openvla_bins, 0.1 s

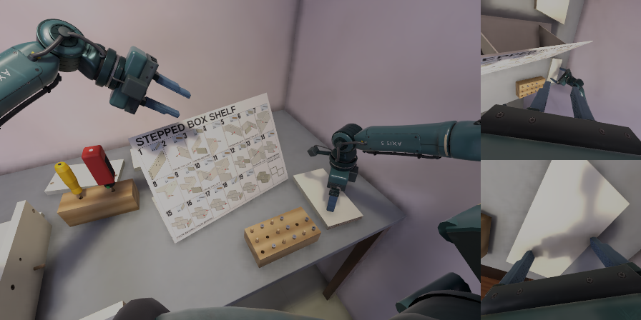R 292 105 702, 9 77 63, 43 -60 67, 109. L -134 -125 490, 74 28 61, 56 -75 -34, 40. Base. Head -22 42. Camera 578, 0 -74 -67

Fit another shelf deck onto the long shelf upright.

131 135 121 128 133 133 254 128 128 128 128 128 128 92 128 128 128 128 128
